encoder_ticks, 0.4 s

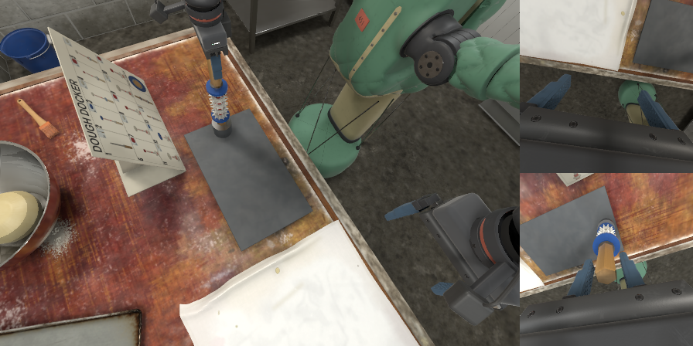R joints 132 15 -119 92 -48 77 65, 738 73 304, -2 1 -100, -7 -100 -1, 42. L joints -2 116 17 102 119 -97 18, 604 604 380, 0 0 -100, 0 -100 0, 110. Torso joints 515. Camera 858 502 737, -22 -29 -93, -90 43 8
3553,2222,699,3100,1503,2921,2790,42,2020,3371,2245,3206,3397,941,2256,110,515

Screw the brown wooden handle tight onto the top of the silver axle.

3485,2251,795,3105,1411,2981,2263,42,2020,3370,2245,3205,3397,940,2256,110,514
